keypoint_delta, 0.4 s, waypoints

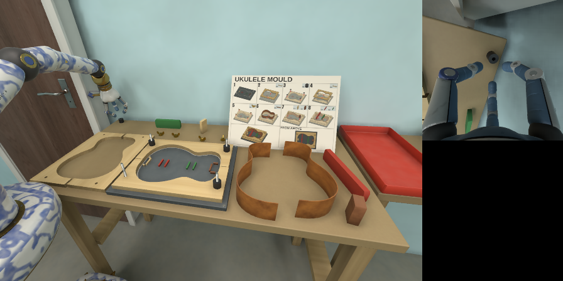R -519 390 1001, 0 95 31, 44 -28 85, 41, tips 0 -28 147, 24 14 147, -25 14 146. Base. Camera 463, -2 51 86, 100 4 0

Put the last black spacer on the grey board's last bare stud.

R490532511502502499507497506t500500500i500500500m500500500 B500500500
